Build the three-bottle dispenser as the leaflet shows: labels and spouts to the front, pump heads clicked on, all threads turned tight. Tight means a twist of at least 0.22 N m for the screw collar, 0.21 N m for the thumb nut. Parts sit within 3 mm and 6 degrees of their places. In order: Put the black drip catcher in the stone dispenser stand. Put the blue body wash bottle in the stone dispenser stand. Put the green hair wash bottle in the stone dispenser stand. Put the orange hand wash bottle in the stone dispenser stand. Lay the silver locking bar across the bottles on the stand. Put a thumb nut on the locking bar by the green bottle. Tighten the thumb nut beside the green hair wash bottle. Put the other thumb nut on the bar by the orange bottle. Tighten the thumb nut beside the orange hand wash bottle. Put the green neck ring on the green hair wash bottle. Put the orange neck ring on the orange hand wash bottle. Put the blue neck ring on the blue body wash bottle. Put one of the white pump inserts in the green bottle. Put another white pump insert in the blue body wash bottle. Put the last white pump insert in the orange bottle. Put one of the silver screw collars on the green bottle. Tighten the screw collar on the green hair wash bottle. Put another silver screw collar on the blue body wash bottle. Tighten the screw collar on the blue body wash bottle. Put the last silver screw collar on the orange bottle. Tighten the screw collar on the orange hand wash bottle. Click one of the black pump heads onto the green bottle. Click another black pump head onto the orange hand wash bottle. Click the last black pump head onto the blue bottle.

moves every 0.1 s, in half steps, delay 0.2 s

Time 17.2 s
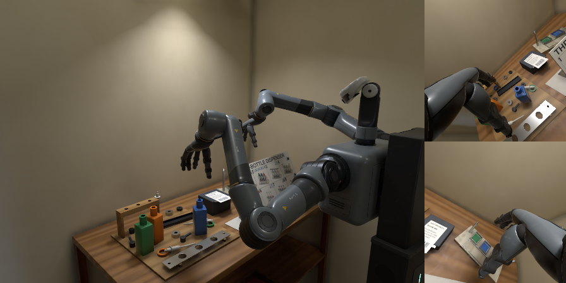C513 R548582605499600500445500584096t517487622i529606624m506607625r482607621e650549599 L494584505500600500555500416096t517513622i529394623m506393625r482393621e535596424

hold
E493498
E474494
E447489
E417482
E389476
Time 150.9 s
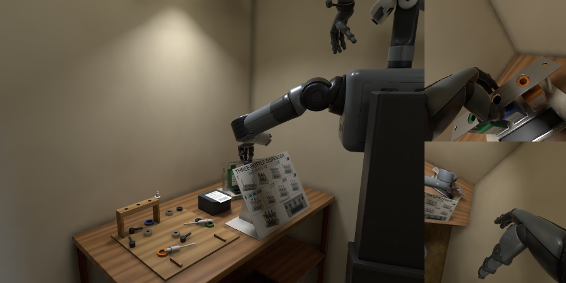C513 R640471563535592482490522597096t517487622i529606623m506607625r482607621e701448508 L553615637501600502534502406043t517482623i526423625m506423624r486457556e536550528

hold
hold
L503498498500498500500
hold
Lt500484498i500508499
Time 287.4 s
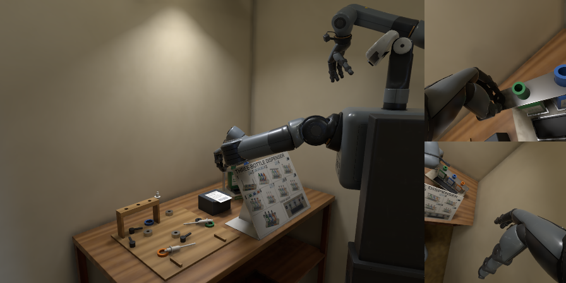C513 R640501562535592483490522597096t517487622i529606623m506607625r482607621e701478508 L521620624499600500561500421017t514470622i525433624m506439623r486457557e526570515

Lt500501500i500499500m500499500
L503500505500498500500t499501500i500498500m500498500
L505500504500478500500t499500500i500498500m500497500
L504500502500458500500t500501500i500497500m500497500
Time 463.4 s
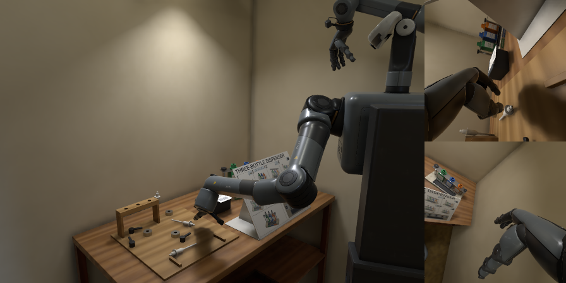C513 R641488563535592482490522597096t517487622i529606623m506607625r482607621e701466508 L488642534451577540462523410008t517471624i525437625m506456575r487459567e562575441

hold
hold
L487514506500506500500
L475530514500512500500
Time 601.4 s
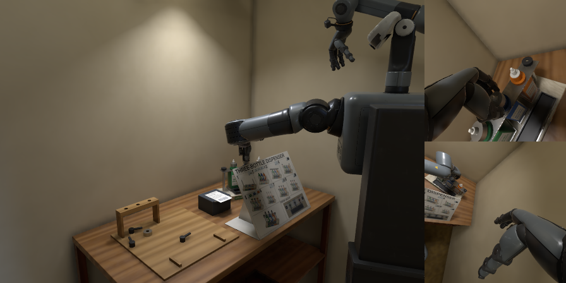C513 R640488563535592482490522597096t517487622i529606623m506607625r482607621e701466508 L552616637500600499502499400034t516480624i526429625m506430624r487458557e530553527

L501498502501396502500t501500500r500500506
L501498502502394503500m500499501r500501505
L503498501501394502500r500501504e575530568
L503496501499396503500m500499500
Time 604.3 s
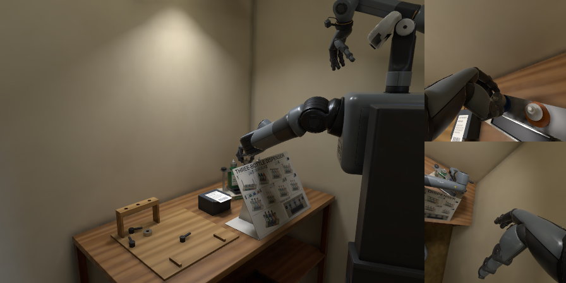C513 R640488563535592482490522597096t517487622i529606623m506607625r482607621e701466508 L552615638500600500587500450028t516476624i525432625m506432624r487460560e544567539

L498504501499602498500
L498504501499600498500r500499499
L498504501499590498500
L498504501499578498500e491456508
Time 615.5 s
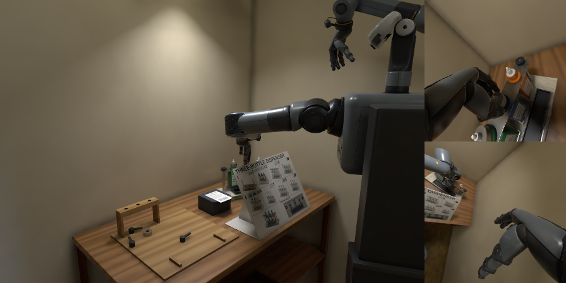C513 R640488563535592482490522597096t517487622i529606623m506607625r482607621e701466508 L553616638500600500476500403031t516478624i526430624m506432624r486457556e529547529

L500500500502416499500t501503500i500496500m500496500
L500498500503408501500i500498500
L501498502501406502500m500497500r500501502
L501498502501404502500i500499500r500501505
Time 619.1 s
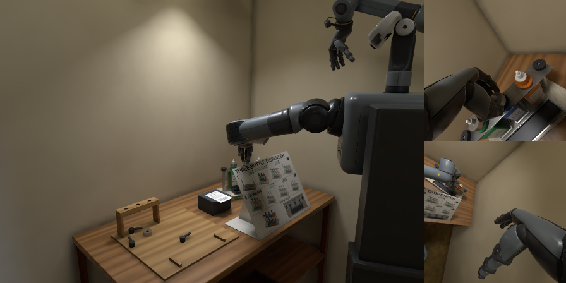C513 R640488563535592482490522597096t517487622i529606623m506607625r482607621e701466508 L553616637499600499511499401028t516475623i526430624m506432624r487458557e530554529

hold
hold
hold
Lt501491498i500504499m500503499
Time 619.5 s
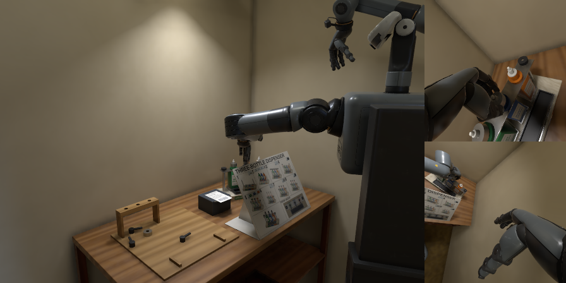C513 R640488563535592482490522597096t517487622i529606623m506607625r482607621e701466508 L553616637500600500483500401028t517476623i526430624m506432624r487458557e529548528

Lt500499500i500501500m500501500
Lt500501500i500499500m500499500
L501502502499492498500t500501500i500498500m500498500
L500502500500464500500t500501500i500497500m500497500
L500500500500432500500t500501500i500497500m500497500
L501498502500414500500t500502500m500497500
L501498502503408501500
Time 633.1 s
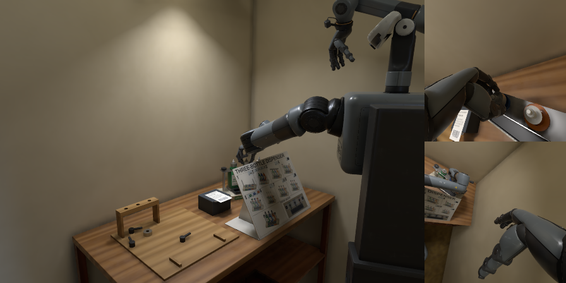C513 R640488563535592482490522597096t517487622i529606623m506607625r482607621e701466508 L552617637500600500594500467030t520477624i526428625m506432624r487460559e547566543

L501500502500472500500t497505500i500498500m500493500r500500505
L500500500500472500500t497503500r500500505
L499502498500474500500t498500500m500498500r500500505
L499500498500484500500
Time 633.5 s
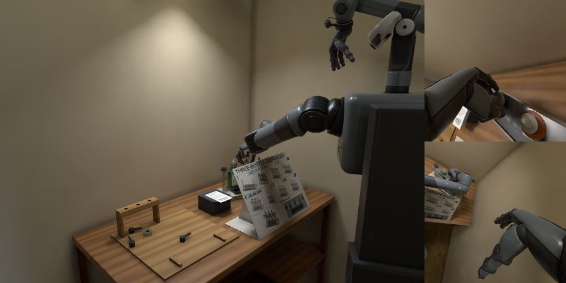C513 R641488563535592482490522597096t517487622i529606623m506607625r482607621e701466508 L553617638500600500599500484040t519482624i526424625m506426624r487460561e552567547

R499500498 L500500500m500501500
Lt499500500
hold
Lt500497500i500504500m500502500
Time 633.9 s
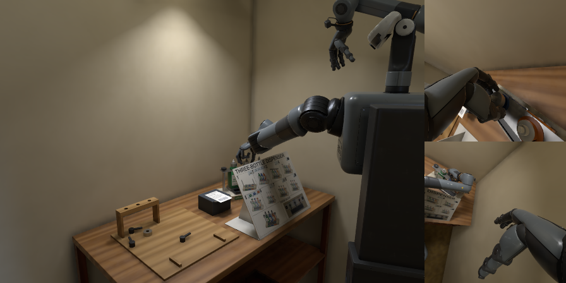C513 R640488563535592482490522597096t517487622i529606623m506607625r482607621e701466508 L552617638500600500600500497041t517482624i526425625m506424624r487460566e556568549

Lt500494500i499506500m500505500
Li499507500
L502500499t500495500i499507500m500505500
Lt500500499i500502499m500505500
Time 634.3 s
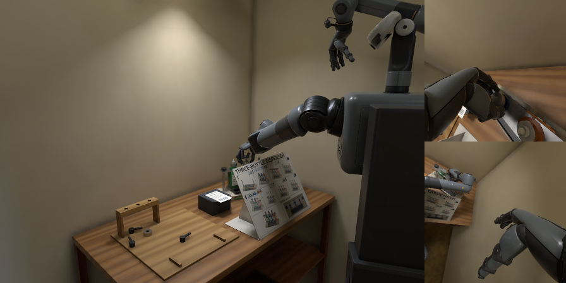C513 R640488563535592482490522597096t517487622i529606623m506607625r482607621e701466508 L552617638500600500600500497034t517478624i526429625m506428624r487460566e556568549

Lm500505500
R502500499 Lt500491498i499507498m500502499
L503498501t502476494i499514497m500507497r500499498
Lt503470492i499516496m500510496r500500497
Lt503472492m500511496r500500497
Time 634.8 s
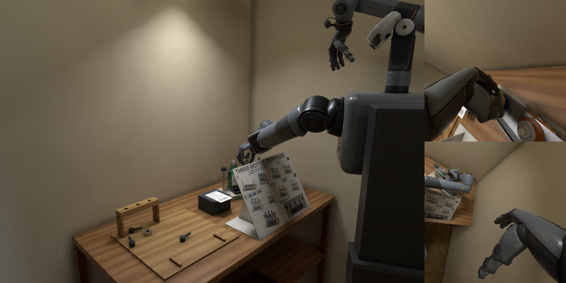C513 R640488563535592482490522597096t517487622i529606623m506607625r482607621e701466508 L552617638500600500600500497030t517478623i525431625m506432625r487460566e556568549

L500498500500506500500i499517496r500500497
L500500500500536500500i499517495m500512495r500500497e463492476
L500500500500560500500t504473491r500500497
L500498500500546500500t503469489i498519494m500513495r500500497
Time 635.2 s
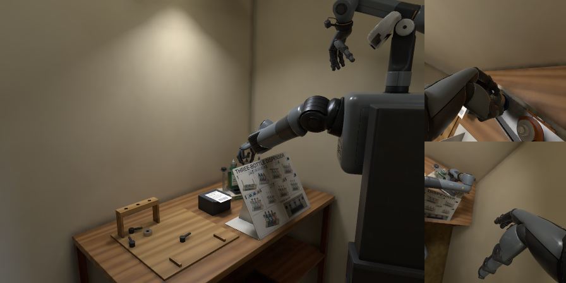C513 R640488563535592482490522597096t517487622i529606623m506607625r482607621e701466508 L552617638500600499600500495028t516476623i525432625m506432624r487460563e556568549

Lt500466487i498521493m500514494
Lt498464485i498522492r500499498
Lr500499498
L502498503502504499500
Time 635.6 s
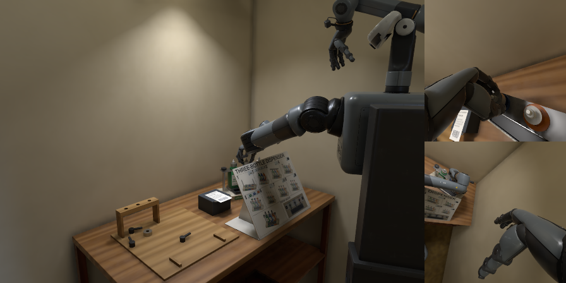C513 R640488562535592483490522597096t517487622i529606623m506607625r482607621e701466508 L552617637500600499594500466026t521475624i525432625m506434624r487460559e548566543

L500500504502516499500t498465486m500514494r500499499
L500500504500526500500
L502498503500520500500
Lt497465485r500499499
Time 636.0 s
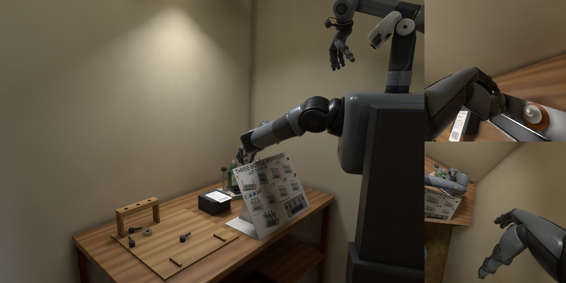C513 R640488563535592482490522597096t517487622i529606623m506607625r482607621e701466508 L552617637500600500593500463026t521475623i525432625m506433624r487458557e546566542

hold
hold
L502500506502500499500t498473491i499517495m500510496
L502500506502496499500t498491498i500506499m500504499
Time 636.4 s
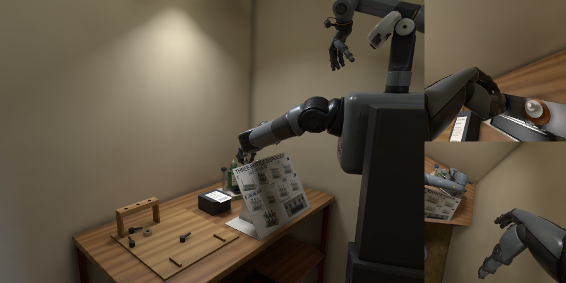C513 R640488563535592482490522597096t517487622i529606623m506607625r482607621e701466508 L552617637500600499590500456026t521475623i525432625m506434624r486457556e545565541

L503500505500494500500t500501500i500499500m500499500
L503500505500494500500t500501500i500499500
R502500503 L503500505500496500500t500501500i500498500m500498500
L502498503500496500500t500501500i500498500m500498500
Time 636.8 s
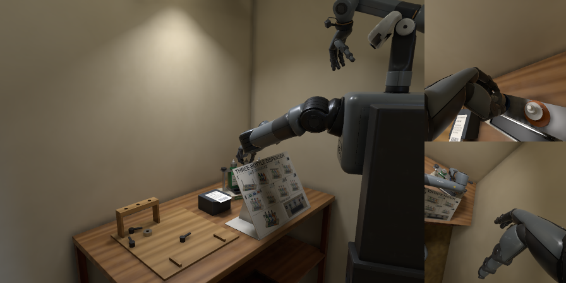C513 R640488562535592483490522597096t517487622i529606623m506607625r482607621e701466508 L552617637500600500591500459028t521476624i526431625m506433624r486457556e546566542

L501486502t500505500i501495500m500495500r500501502
L500472500t498508500i501493500m500491500r500502506
L499460498t497506500m500490500r500503507
R499500498 L498454497i500497499m500496500r500502506
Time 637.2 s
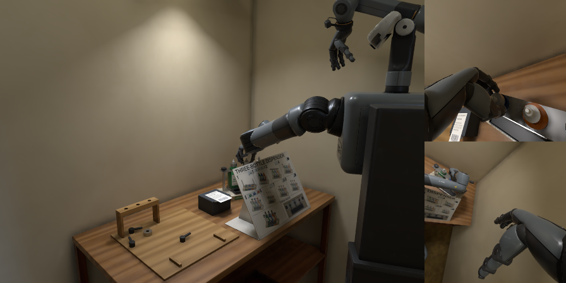C513 R641488563535592482490522597096t517487622i529606623m506607625r482607621e701466508 L553616638500600500592500462035t521479624i526428625m506428624r486457556e547566543

L499460498t498500500m500501500r500500505
L499472498e492486503
L500484500500498500500e494488502
Lr500500501
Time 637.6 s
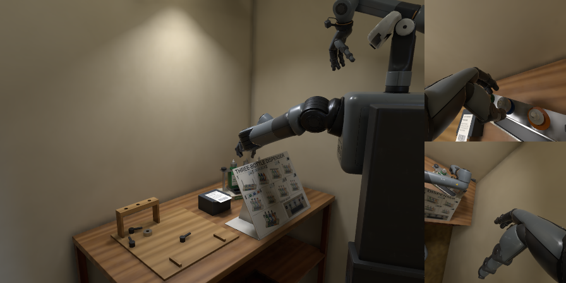C513 R640488563535592482490522597096t517487622i529606623m506607625r482607621e701466508 L553607638500600500592500462047t518485624i526422625m506421624r487460564e545563543

hold
hold
hold
L490498492500498500500
L468492476501492497500
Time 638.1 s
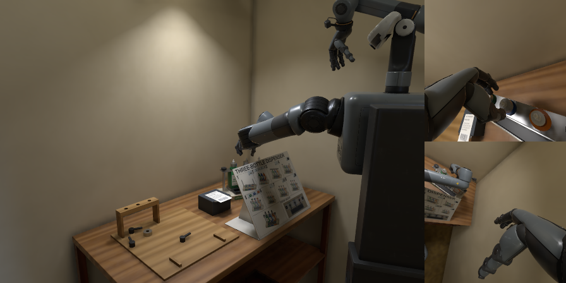C513 R640488563535592482490522597096t517487622i529606623m506607625r482607621e701466508 L552605638500600500593500463046t517484624i526422624m506423624r487460567e544561543

L444484453501486497500e456478462
L430476436501482497500e446468449
L431468430500482500500e446460447
L447466439499486503500e455458453
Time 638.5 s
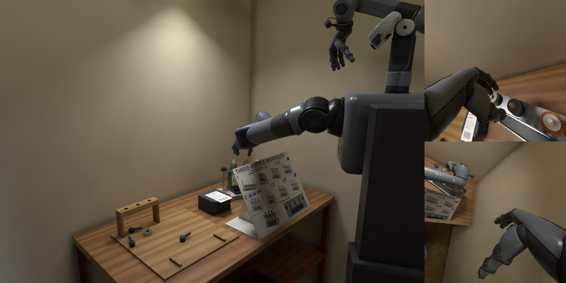C513 R641488563535592482490523597096t517487622i529606623m506607625r482607621e701466508 L546604633501600500595499468046t517484624i526422624m506423624r487460567e539559538

L468472458499490503500e471468466
R504500502 L489484479e487480487
L500494496e497492499
hold
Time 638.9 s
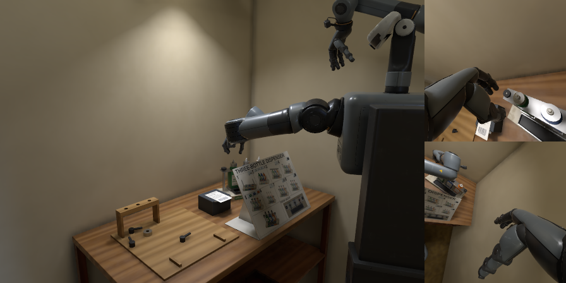C513 R640488562535592482490522597096t517487622i529606623m506607625r482607621e701466508 L534597620500600501598500478045t517484624i526422624m506423624r487460567e529551528

hold
L499500498
L484502482500496500500t500502500i500498500m500498500
L454510454500490500500
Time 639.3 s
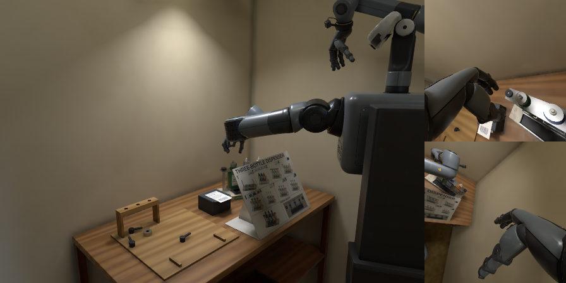C513 R641488563535592482490522597096t517487622i529606623m506607625r482607621e701466508 L534596620500600500598500479045t517484624i526422624m506423624r487460567e529550528

L431518430500484500500
L423522421500482500500
L423522421500482500500
L425524425498484501500
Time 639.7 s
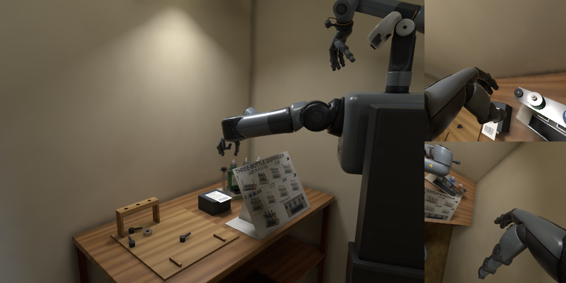C513 R641488563535592482490523597096t517487622i529606623m506607625r482607621e701466508 L525599611500600500599500486049t517486624i527421624m506421624r487460567e525549519

L426524426498484501500
L426522426498482501500
L428524425498482501500e496506438
L428524425498484501500e498502442
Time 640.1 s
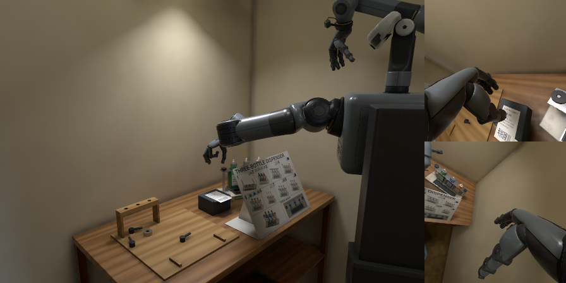C513 R640488563535592482490522597096t517487622i529606623m506607625r482607621e701466508 L508603594500600501600500498049t517486624i527420624m506421624r487460567e521550503

L425524425500482500500e502506444
L425524425500482500500e504506447
L427524423498484501500e505504452
L427522423498484501500e507506455
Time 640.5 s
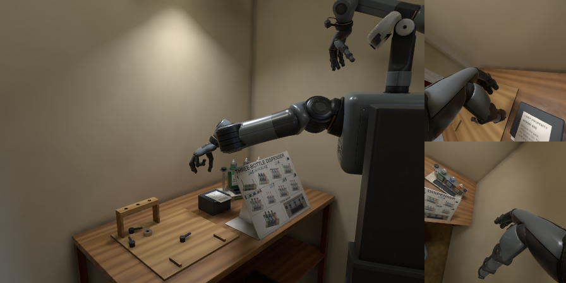C513 R640488563535592482490522597096t517487622i529606623m506607625r482607621e701466508 L492608578500600501599500512049t517486624i527420624m506421624r487460567e521551490

L428522425500482500500e507504460
L427524423500482500500e506500465
L427524423498484501500
L427524423498484501500
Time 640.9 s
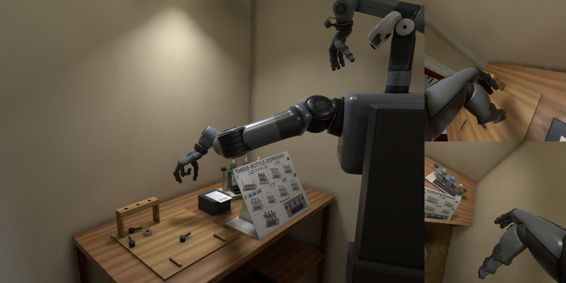C513 R640488563535592482490522597096t517487622i529606623m506607625r482607621e701466508 L475613561501600500597499525049t517486624i527420624m506421624r487460567e522552480

L429526427501482502500
L429530427501482502500
L429534427500484500500e502504496
L430540429498484501500e500506507
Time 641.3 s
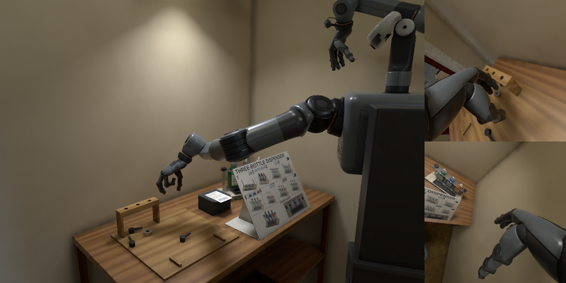C513 R640488563535592482490522597096t517487622i529606623m506607625r482607621e701466508 L459619545500600500593500537049t517486624i527420624m506421624r487460567e524554474

L436550434498482501500e502516518
L444562443501482502500
L461568461501486502500
L482564483498492501500
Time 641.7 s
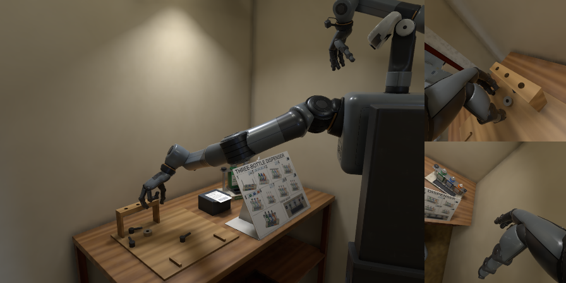C513 R640488563535592482490522597096t517487622i529606623m506607625r482607621e701466508 L443628529501600500587499549049t517486624i527420624m506421624r487460567e524556476

L497548499498494501500
L502522503
hold
hold
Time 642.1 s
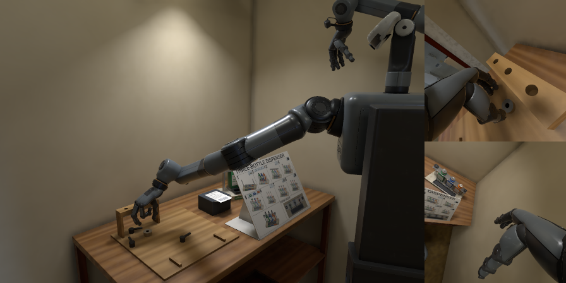C513 R640488563535592482490522597096t517487622i529606623m506607625r482607621e701466508 L437641524501600500583499556049t517486624i527420624m506421624r487460567e526563484

hold
L503520501
L505540504501502502500
L505546504
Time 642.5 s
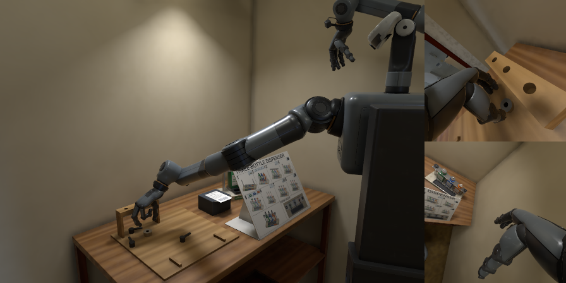C513 R640488563535592482490522597096t517487622i529606623m506607625r482607621e701466508 L438642524500600500583500556049t517486624i527420624m506421624r487460567e526564484

L504542502
L501530502
L502522499
L501512497
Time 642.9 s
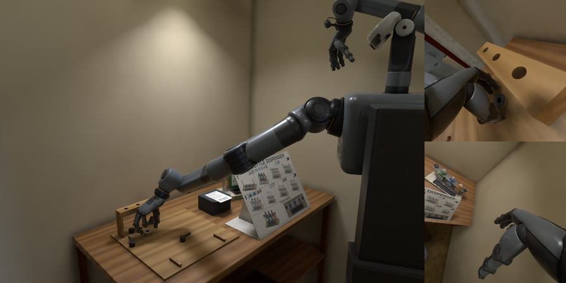C513 R640488563535592482490522597096t517487622i529606623m506607625r482607621e701466508 L438651524500600500583500556049t517486624i527420624m506421624r487460567e528568488

hold
hold
hold
L500502500
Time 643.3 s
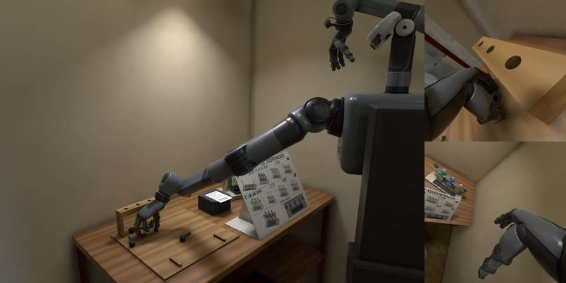C513 R640488563535592482490522597096t517487622i529606623m506607625r482607621e701466508 L438654524500600500583500556049t517486624i527420624m506421624r487460567e529570490

L500504500
hold
hold
L500500500t500494500i499505500m500505500
L500498500t500489500i499511500m500511500
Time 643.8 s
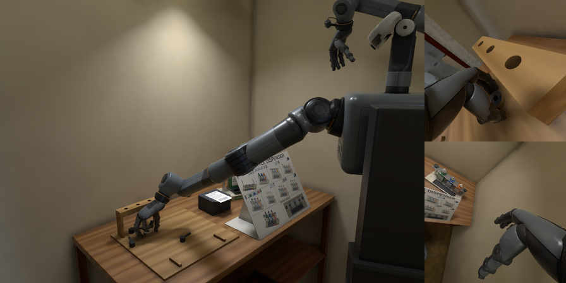C513 R641488563535592482490522597096t517487622i529606623m506607625r482607621e701466508 L438654524500600501583500556049t517486624i527420624m506421624r487460567e529570491

L500496500t500496500i500501500m500501500
Lt500491499i500503500m500503500r500500498
Lt501487497i500505499m500505498r500500497
Lt499500500i500502500m500502500r500500501
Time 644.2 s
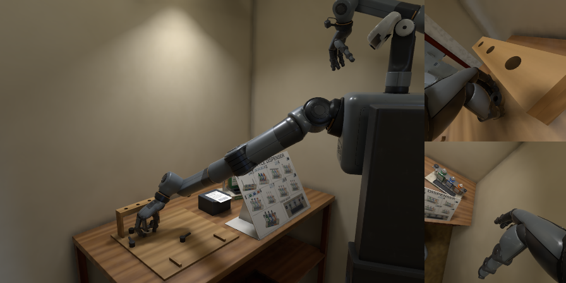C513 R640488563535592482490522597096t517487622i529606623m506607625r482607621e701466508 L438654524500600500583500556037t517479624i526426624m506426624r487460567e529570490

Lt500502500
Lt500497500i500502500m500502500r500500501
Lt501490498i500504499m500505499r500500497
Lt501488497i500505499m500505498
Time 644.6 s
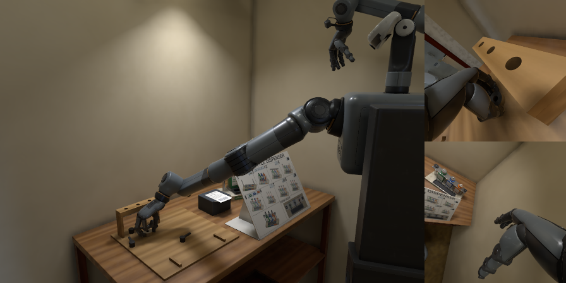C513 R640488563535592482490522597096t517487622i529606623m506607625r482607621e701466508 L438654524500600500583500556032t517476623i526428624m506428624r487460567e529570490

Li500505499r500500497
Li500506499m500506498r500500497
Lm500506499r500500497
L500498500r500500497
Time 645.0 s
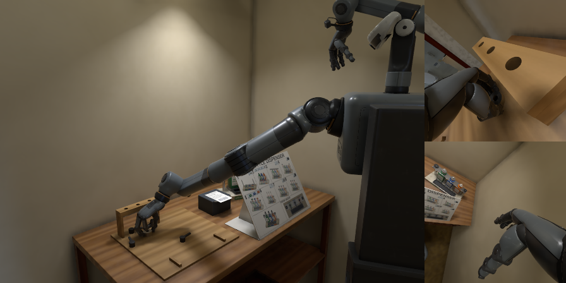C513 R640488563535592482490522597096t517487622i529606623m506607625r482607621e701466508 L438654524500600500583500556028t517474623i526429624m506429624r487460563e529570490

L500492500
L502474499r500499497
L503456501500504500500
L506432506500508500500e484458453
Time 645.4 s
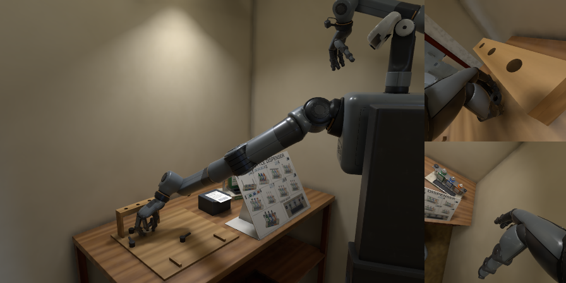C513 R640488563535592482490522597096t517487622i529606623m506607625r482607621e701466508 L438653524500600500583500556028t517474623i526429624m506430624r487460560e528570490

L515416512500512500500t500489498r500499499e483448444
L532414527500514500500e488452448
L546420542499514498500e493460459
L556434554499514498500e495470474
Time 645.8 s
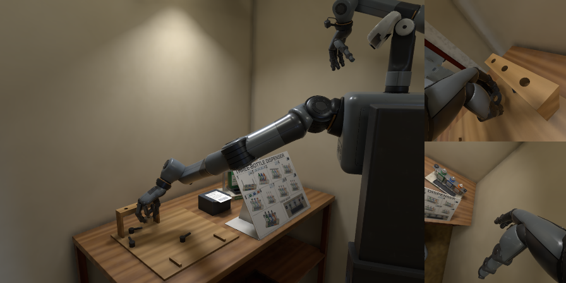C513 R640488563535592482490522597096t517487622i529606623m506607625r482607621e701466508 L441637526499600500587501550028t517474623i526429624m506430624r487458557e526562480

L563448561500514500500e498480482
L570458564500514500500e497486492
L575466568501514497500e495490503
L576474570501514497500e496496512
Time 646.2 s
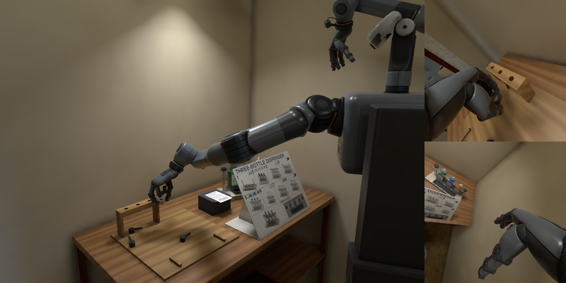C513 R640488563535592482490522597096t517487622i529606623m506607625r482607621e701466508 L454624538498600500592501540028t516474623i526429624m506429624r487458557e524555473

L574478571499514498500e496500519
L577482572499516498500e493500526
L576484570500514500500e494500528
L577482572502514499500e494502535
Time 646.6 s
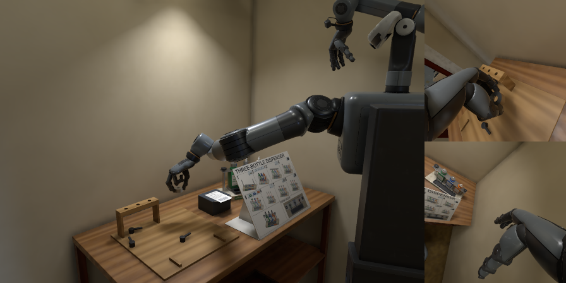C513 R640488563535592482490522597096t517487622i529606623m506607625r482607621e701466508 L471618553499600500596501530028t516474623i526429624m506429624r487458557e524553475

L576484570502514499500e493498540
L576484570500516500500
L576484570499516498500t502489497r500499499
L576484570499514498500
